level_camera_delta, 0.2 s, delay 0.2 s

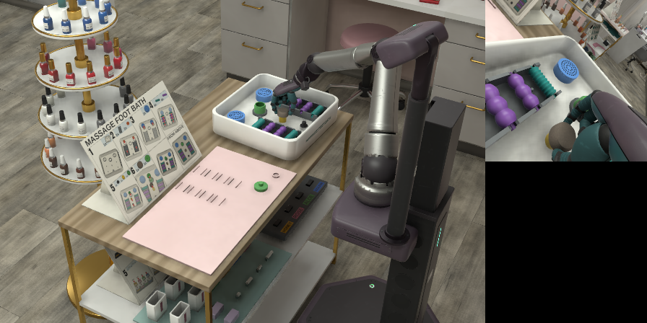R 150 1401 2181, 0 100 0, -98 0 22, 23, tips 13 20 124, 14 71 125, 6 45 62, -10 43 56, -22 42 50. Base. Camera 1474, 0 60 80, 100 0 0

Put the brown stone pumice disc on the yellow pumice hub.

R500482501500500500511t501493500i501509500m500499506r501497504l501498505 B500500500
